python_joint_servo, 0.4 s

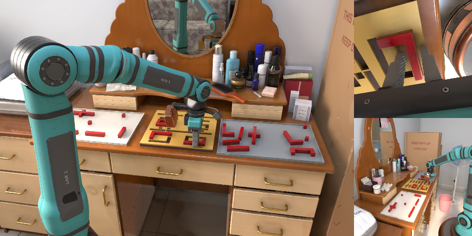R joints 40 -2 119 0 63 -127, 473 -345 33, 0 0 -100, -100 6 0, 26. Camera -554 -416 696, 87 12 -48, 13 -99 -2
arm.servo_j([0.698, -0.028, 2.078, 0.002, 1.095, -2.213])
arm.gripper.move(0.026)

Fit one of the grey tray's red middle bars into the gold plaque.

arm.servo_j([0.732, -0.024, 2.018, 0.005, 1.149, -2.274])
